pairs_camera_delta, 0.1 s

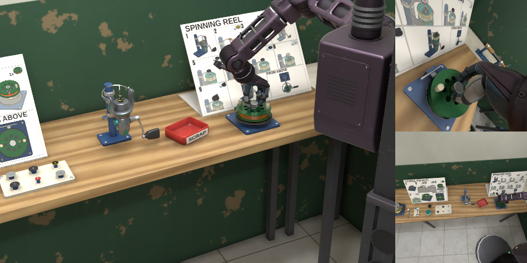R 174 -88 1816, 2 88 48, 80 -30 51, 26, tips 13 20 105, 20 59 105, 6 59 105, -9 34 55, -18 33 49. Base. Camera 1620, -2 -88 -48

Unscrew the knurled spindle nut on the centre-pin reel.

position x=-1 y=+0 z=+0 rotation rx=+0.1 ry=+4.1 rz=+2.0 grip=+1 thumb thumb_x=+0 thumb_y=-1 thumb_z=+0 index index_x=+0 index_y=+0 index_z=+0 middle middle_x=+0 middle_y=+0 middle_z=+0 ring ring_x=+0 ring_y=+0 ring_z=+0 little little_x=+0 little_y=+0 little_z=+0 | base forward=+0 left=+0 turn_left=+0.0
